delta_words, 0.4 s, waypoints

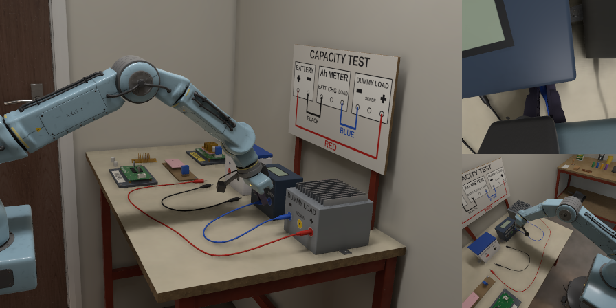R 102 492 1315, 39 91 16, 39 0 -92, 10. Base. Camera 551, 1 27 96, 100 -3 0

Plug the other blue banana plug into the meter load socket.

R right 10 up 1 away 4 tipaway 0 close 10 B500500500
